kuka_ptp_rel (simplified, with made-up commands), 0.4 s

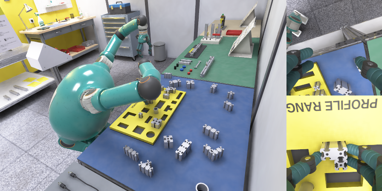R joints 142 65 -84 129 -69 82 -141, 380 -85 47, 0 1 -100, 59 81 1, 35, tips 0 -27 145, 12 26 146, -12 26 146. L joints 156 93 -83 110 -57 111 88, 421 286 210, -1 0 -100, 84 54 -1, 67, tips 0 43 145, 12 -41 147, -12 -41 147. Torso joints 257. Base. Camera 317 -961 655, 3 84 -55, 99 -11 -11

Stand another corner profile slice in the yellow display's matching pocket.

R: PTP_REL {A1 0.95, A2 0.37, A3 1.07, A4 -0.77, A5 1.70, A6 1.29, A7 -0.39}
R: GRIP(44.7)
R: SET_thumb({thumb_x 0.0, thumb_y -11.9, thumb_z 1.9})
R: SET_index({index_x 0.0, index_y 9.9, index_z 1.3})
R: SET_middle({middle_x 0.0, middle_y 10.9, middle_z 1.3})
L: GRIP(67.1)
